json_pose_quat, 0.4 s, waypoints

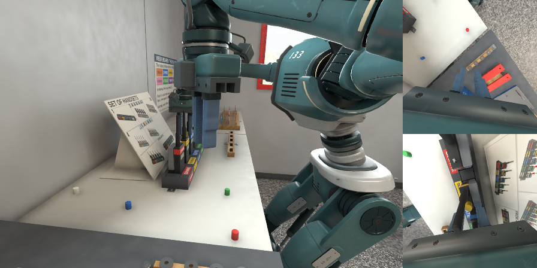R 454 -43 146, 0 0 -100, 100 -2 0, 26. L 329 395 252, 0 0 -100, -57 82 0, 22. Base. Camera 288 727 346, 13 -96 -26, -99 -14 2
{"right": {"position": [0.454, -0.043, 0.146], "rotation": [0.001, -0.716, -0.698, 0.002], "gripper": 0.026}, "left": {"position": [0.329, 0.395, 0.252], "rotation": [0.001, -0.296, 0.955, 0.000], "gripper": 0.022}, "base": [0.000, 0.000, 0.000]}

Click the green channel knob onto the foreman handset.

{"right": {"position": [0.452, -0.046, 0.157], "rotation": [0.000, -0.716, -0.699, 0.002]}}
